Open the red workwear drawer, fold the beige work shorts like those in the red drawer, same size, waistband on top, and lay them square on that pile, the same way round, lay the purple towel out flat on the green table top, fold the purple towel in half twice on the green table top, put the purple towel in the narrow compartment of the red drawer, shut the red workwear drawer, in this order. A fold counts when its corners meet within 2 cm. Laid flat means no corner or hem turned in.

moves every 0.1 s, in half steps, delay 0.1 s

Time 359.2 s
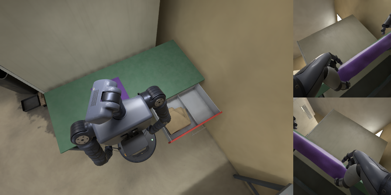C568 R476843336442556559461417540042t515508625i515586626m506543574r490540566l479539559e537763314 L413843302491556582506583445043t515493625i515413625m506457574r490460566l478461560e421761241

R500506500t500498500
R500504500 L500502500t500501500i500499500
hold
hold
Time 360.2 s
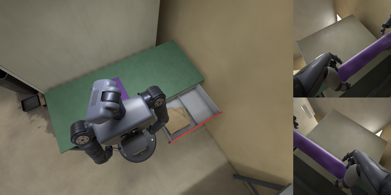C568 R476844336443556560461417541046t515505625i515588626m506543574r490540566l479539559e536764313 L413844302490556582507583445046t515495625i515411625m506457574r490460566l478461560e421761241

R507488490498508499500 L506486487497490501500
R508482484498510499500 L507482485498486499500
R509480482498512499500 L506478483498484499500
R509482487499512497500 L507480485497486501500
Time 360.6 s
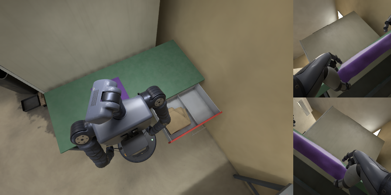C568 R478840334447558562463418544046t515505625i515588626m506543574r490540566l479539559e541761310 L414841299483558580512582444046t515495624i515411625m506457574r490460566l478461560e427756234

R507488490499510497500 L505486489497488501500
R504492493498506499500 L504490493500492500500
R500494496 L502494497500496500500
hold
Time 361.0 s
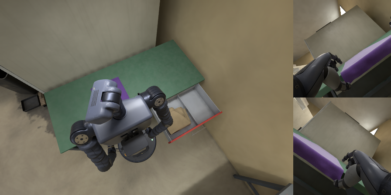C568 R479838332452559565465419547046t515505625i515588626m506543574r490540566l479539559e543760307 L415838297478559578516581444046t515495625i515411625m506457574r490460566l478461560e431754231

hold
R500500500
Lt500501500i500498500m500500502
Lt500505500i502494500m499498515r500501506l501500502
Lt500511500i504490500m498485536r499495532l502502517
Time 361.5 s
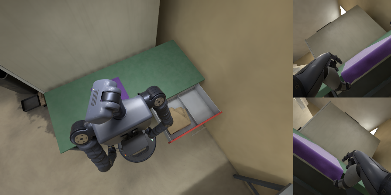C568 R479838331452559565465419547046t515505625i515588626m506543574r490540566l479539559e543760307 L415838297477559578516581444049t515497625i516409626m506457579r490460568l479461560e431754231

Lt500514499i505490500m498453546r497465553l498485542
Lt500511498i504490499m499442532r497442545l493451544
Li502493499m500461512r498446520l492438523
Lm500479500r501472502l495458502
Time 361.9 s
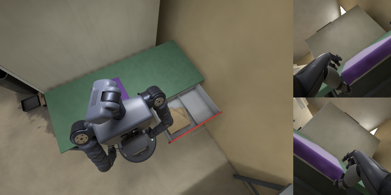C568 R479838332452559565465419547046t515505625i515588626m506543574r490540566l479539559e543760307 L415838297477559578516581444096t515511623i521395624m504402626r487408624l473417610e431754231

Lr501486498l500481494
Lr501492499l500491495
hold
Rt500498500i501502500m500500503
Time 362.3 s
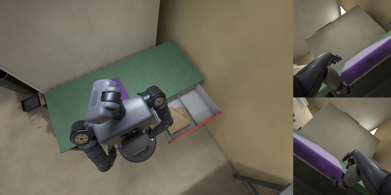C568 R479838332452559565465419547046t515505625i515588626m506543574r490540566l479539559e543760307 L415838297477559578516581444096t515512623i521396625m504394625r488394622l472399604e431754231

Rt500494500i502508500m499503519r500497509l500499504
Rt500488499i504513499m498524541r498510538l501499523
Rt500486499i505513499m498547544r496542553l497520545
Rt500489499m499557528r497560542l491554541
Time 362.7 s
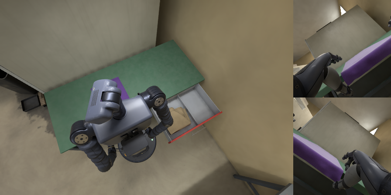C568 R479838332452559565465419547076t515493624i519602625m504566617r488551607l479540587e543760307 L415838297477559578516581444096t515512623i521396625m504394625r488393622l472399604e431754231

Ri502504499m500532509r499549516l492562517
Rm500518500r501528500l495542496
Rr501513498l501515494
Rl501506497
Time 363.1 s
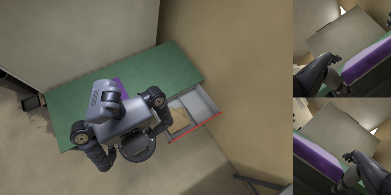C568 R479838332452559565465419547096t515488623i521603625m504604626r488604622l471602604e543760307 L415838297477559578516581444096t515512623i521396625m504394625r488393622l472399604e431754231

Rr500503499
Rm500501500
R499502502 L499502502
R497506505498502499500 L498506503498498499500
R496510509 L497510508
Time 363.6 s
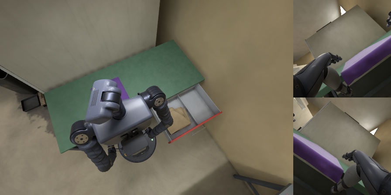C568 R479838332452559565465419548096t515488623i521603625m504606625r488607621l472603603e542760307 L415838297477559577517581443096t515512623i521396625m504394625r488393622l472399604e431754232

R497514512497500498500 L495516511497500498500
R495520516 L493520515496500500500
R494522517497500498500 L492524516494500498500
R491524518495500497500 L492524516494500498500
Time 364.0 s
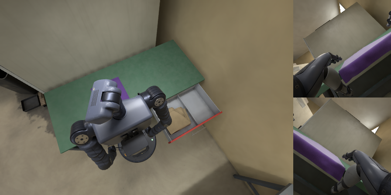C568 R478842335453561564464421549096t515488623i521603625m504606625r488607621l472603603e539762309 L414843300477562575518579441096t515512623i521396625m504394625r488393622l472399604e430756235

R492522516495500497500 L492522516494500498500
R492518512498500496500 L494520513
R495514508498500496500 L495516511498500499500
R496510507 L497510505498500499500
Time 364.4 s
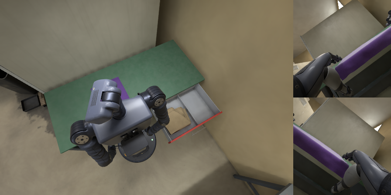C568 R476847338454564562462423551096t515488623i521604625m504606625r488607621l472603603e536763311 L412847303478564574518577439096t515512623i521396625m504394625r488393622l472399604e428759240

R498506503 L498504503
hold
hold
hold
hold
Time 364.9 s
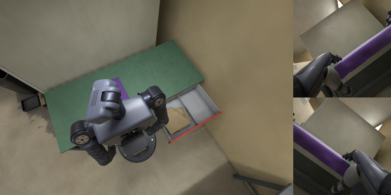C568 R476847338455564562462423552096t515488623i521604625m504606625r488607621l472603603e535763311 L412847303478564573518577438096t515512623i521396625m504394625r488393622l472398604e428759240

hold
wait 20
R500502500 L500502500
hold
R500504500 L500504500
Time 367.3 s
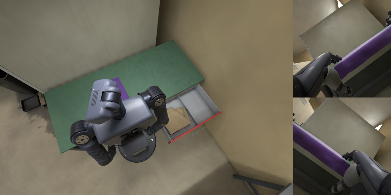C568 R476848338455564562462423552096t515488623i521604625m504606625r488607621l472603603e534764311 L412848303478564573518577438096t515512623i521396625m504394625r488393622l472397603e428759240

L500506500
R500506500 L500506500
R500508500 L500508500
R500508500 L500508500
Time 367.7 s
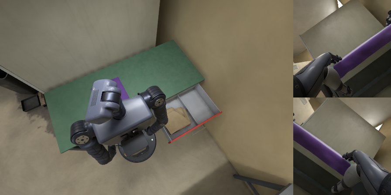C568 R476849338455564562462423551096t515488623i521605625m504606625r488607621l472603603e532764311 L412849303478564574518577439096t515512623i521395625m504394625r488393622l472397603e427761243

R499506502 L500506500
R499506502 L500506500
Rm500499500
Rm500498500 Lm500502501
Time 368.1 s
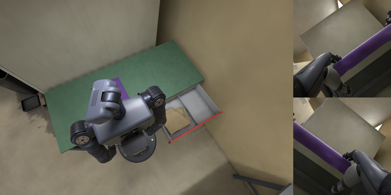C568 R476849338454564562462423551096t515488623i521607624m504608625r488607621l472603603e530765311 L412850303478564574518577439096t515512623i521393624m504392625r488393622l472397603e426761244

L499504502
Li500502501m501503501
Rm500497501 Lm501504501
Ri501499500
